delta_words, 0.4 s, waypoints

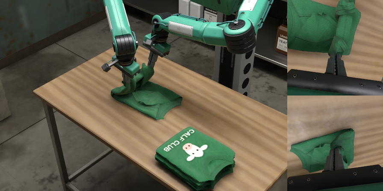R -119 1038 1457, -4 96 27, -72 -21 66, 2. L -16 1039 1575, -27 96 1, -73 -21 65, 3. Base. Camera 1177, -3 61 79, 100 5 0

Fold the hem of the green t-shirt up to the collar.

R left 3 away 3 tipaway 0 close 2 L left 3 away 3 tipaway 0 close 2 B499519500
